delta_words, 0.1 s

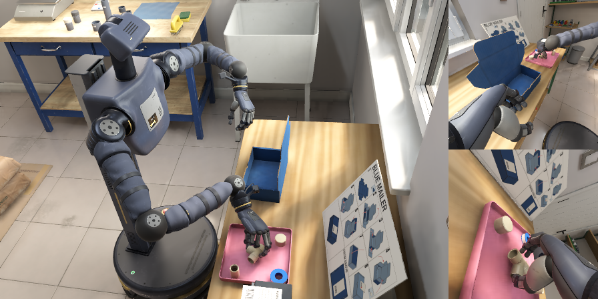R 3 1152 814, -17 87 -46, 77 -17 -62, 45, tips 15 18 124, 23 79 125, 6 77 125, -10 40 65, -21 39 59. L -46 1021 1326, -44 85 -27, -65 -9 76, 32, tips 15 -23 124, 21 -70 125, 4 -71 126, -12 -71 122, -27 -73 109. Base. Camera 1961, -6 65 75, 100 9 0

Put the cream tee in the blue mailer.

R right 0 tipaway 0 close 4t500502500i500497500m500498500r500500500l500500500 L open 1t500500500i500500500r500500500l500501500 B500500500
